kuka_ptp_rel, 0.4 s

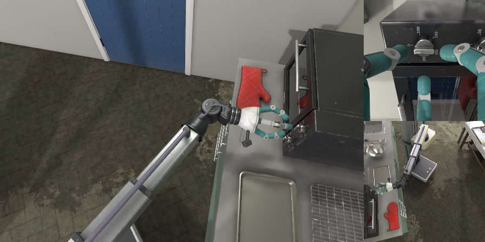R joints 72 168 203 -89 -63 -60, 126 -945 1102, -71 -70 -1, 36 -35 -86, 43, tips 0 -30 147, 26 15 146, -26 15 146. Torso joints 625. Camera 47 -498 1765, 37 -23 -90, -54 -84 0

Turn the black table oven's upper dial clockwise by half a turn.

PTP_REL {A1 2.05, A2 8.3, A3 8.1, A4 0.09, A5 2.03, A6 -0.07}
GRIP(44.6)
